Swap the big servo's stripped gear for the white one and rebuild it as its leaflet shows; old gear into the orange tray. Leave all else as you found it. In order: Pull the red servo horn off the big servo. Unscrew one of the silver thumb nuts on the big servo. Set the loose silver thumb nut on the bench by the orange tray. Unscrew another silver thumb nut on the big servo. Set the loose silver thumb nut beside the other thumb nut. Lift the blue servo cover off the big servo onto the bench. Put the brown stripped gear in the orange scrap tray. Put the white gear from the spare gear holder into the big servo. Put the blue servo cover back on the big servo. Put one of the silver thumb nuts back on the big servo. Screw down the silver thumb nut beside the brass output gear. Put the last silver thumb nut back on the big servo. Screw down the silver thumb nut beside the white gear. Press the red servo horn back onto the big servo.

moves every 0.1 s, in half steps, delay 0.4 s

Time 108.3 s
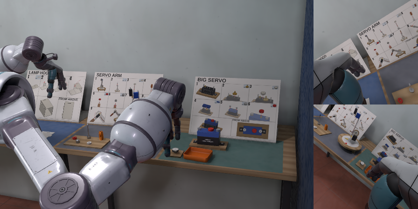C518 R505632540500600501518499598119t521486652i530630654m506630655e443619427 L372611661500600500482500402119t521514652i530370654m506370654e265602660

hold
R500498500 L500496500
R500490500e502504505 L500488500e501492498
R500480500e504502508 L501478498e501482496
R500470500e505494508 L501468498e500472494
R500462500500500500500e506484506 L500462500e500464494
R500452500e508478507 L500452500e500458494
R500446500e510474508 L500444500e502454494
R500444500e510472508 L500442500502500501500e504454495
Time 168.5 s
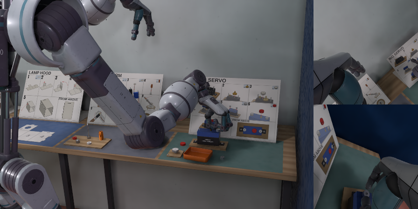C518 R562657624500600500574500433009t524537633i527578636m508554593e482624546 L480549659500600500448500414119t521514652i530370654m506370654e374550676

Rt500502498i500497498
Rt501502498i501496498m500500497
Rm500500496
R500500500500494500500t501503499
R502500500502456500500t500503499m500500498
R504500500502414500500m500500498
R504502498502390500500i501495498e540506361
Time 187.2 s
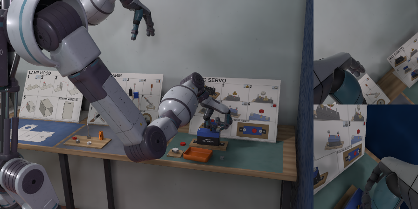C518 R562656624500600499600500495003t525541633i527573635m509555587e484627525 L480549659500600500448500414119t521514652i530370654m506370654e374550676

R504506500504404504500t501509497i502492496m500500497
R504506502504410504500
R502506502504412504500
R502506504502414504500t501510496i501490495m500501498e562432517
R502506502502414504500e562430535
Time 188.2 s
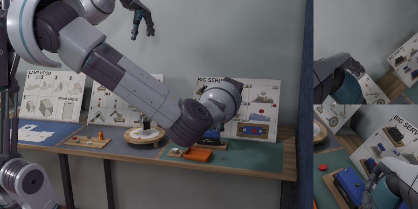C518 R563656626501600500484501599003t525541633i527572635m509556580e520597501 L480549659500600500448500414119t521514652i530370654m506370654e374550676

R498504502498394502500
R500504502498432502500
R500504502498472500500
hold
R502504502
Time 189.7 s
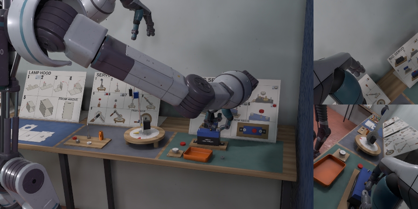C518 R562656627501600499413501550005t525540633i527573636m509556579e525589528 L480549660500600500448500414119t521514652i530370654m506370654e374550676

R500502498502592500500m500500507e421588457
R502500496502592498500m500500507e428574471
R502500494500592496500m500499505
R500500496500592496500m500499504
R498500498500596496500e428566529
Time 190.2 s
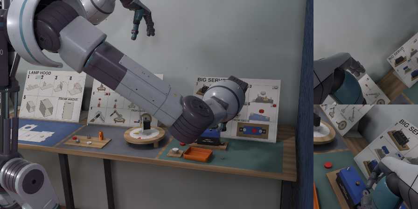C518 R563656626499600499487501599010t524537633i526578636m509555585e518600502 L480549659500600500448500414119t521514652i530370654m506370654e374550676

R498500498498604498500
R496500498496612498500
R496496500496616496500
R494498500496616496500
R494500502494616496500
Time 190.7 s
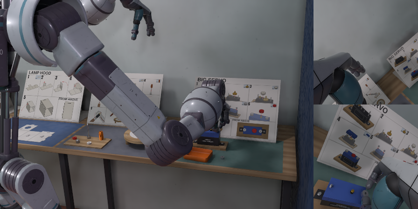C518 R563656625499600501563500577009t524537633i526579636m509554593e501616500 L480549659500600500448500414119t521514652i530370654m506370654e374550676

R494502502492616496500e454500645
R494502504492614498500
R494502504494590498500e491474608
R496500504494548498500
R500500498
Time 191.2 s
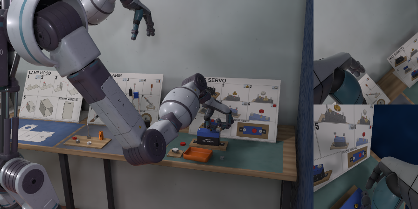C518 R562656624498600503599502488009t524537633i526579636m509554593e481629527 L480549659500600500448500414119t521514652i530370654m506370654e374550676

hold
hold
hold
hold
hold
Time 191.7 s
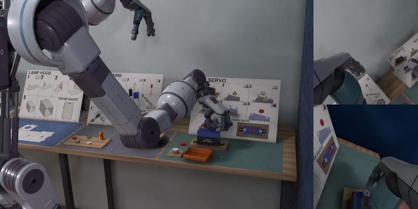C518 R562656624500600500574500433009t524537633i526579636m509554593e478625548 L480549659500600500448500414119t521514652i530370654m506370654e374550676

hold
R500500500
hold
hold
Rt500502500i500498500
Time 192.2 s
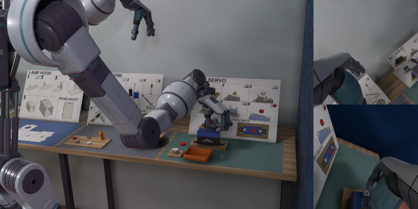C518 R562656624500600500574500433009t524537633i526579636m509554593e478625549 L480549659500600500448500414119t521514652i530370654m506370654e374550676

Rt500505500i501495500
Ri501495500
Rt500504500i501495500
Ri500499500
Rt500501498i500497498m500500499
R500502500500492500500m500500497
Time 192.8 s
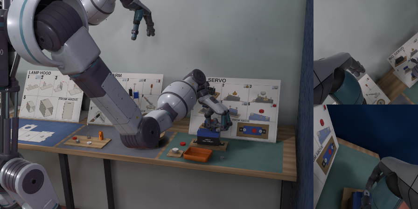C518 R562656624500600500574500433006t524539633i526577636m509554593e478625549 L480549659500600500448500414119t521514652i530370654m506370654e374550676

R502502500502456500500t500502498i501495498m500500496
R504502500502414500500e525518392
R504502498502392500500t501504499m500500497
R504504498502386502500i501495498m500500497
R504504500502384502500t501506499i501495498m500500497e558482361
R506506500504384502500t500506498i501494498m500500497
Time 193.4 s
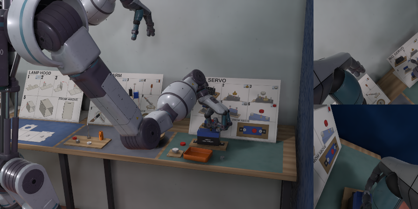C518 R562656624500600500582500442002t524541632i527574635m509554590e478626545 L480549659500600500448500414119t521514652i530370654m506370654e374550676

R506506500504386502500
R504506500504388504500t501508497i501494497m500501497
R504506502504396504500
R504508502504404504500t501509497i501493497m500501498
R504506502504410504500
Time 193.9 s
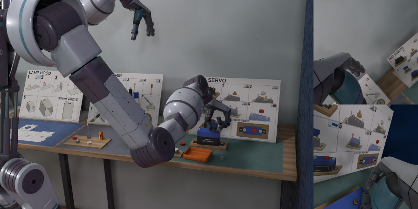C518 R562656625501600498593500537003t524541633i527573635m509554585e492624512 L480549659500600500448500414119t521514652i530370654m506370654e374550676

R504506502504412504500t501510496i501492496m500500498
R504506504502414504500e564432519
R504506504502414502500e562430537
R504506502502414502500i502491496m500500498
R504506504500410502500
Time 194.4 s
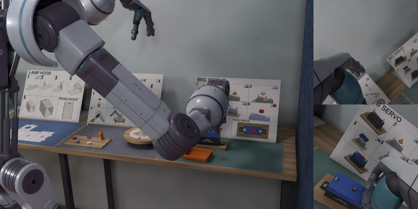C518 R562656625501600499528501596003t524541633i527573635m509556582e510607498 L480549659500600500448500414119t521514652i530370654m506370654e374550676

R502506504500402502500
R500506504500394502500
R500506504498390502500
R500504504498398502500
R500504504496436502500
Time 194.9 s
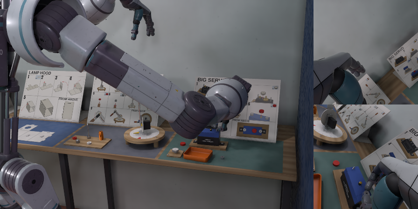C518 R562656626501600500453500588003t525541633i527573635m509555579e522594509 L480549659500600500448500414119t521514652i530370654m506370654e374550676

R502504504496474500500
hold
hold
R502502504t500507497i501493497
R502500504498508500500t500502499i500498499
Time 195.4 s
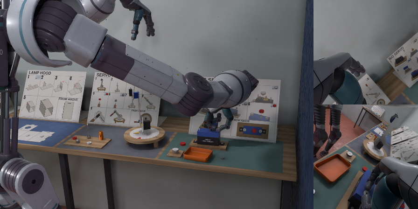C518 R562656626500600501403500524003t525541633i528573635m509555579e524587536 L480549659500600500448500414119t521514652i530370654m506370654e374550676

R504500504498548500500t500499500i500501500e503514446
R506502502500592500500
R506502496500612500500t500499500i500502500
R504500494502612500500t500498500i500502500
R502498496504606500500t500496500i499504500
